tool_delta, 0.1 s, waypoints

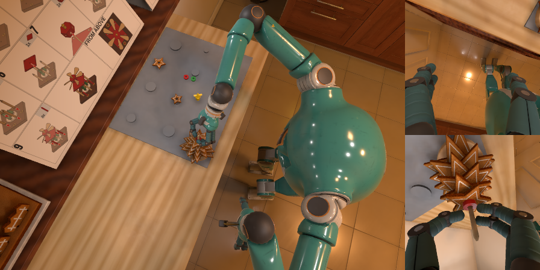R -4 911 271, -35 82 -46, 62 -17 -77, 18, tips 0 -22 131, 12 15 132, -12 11 130. L 140 829 -37, -1 100 -1, 10 1 100, 126, tips 0 75 145, 12 -74 147, -12 -74 147. Base. Camera 1058, 2 95 31, 100 -2 0

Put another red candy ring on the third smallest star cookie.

R517499476500500500516t500491499i500512499m500514500 L500500500500501500500 B500500500
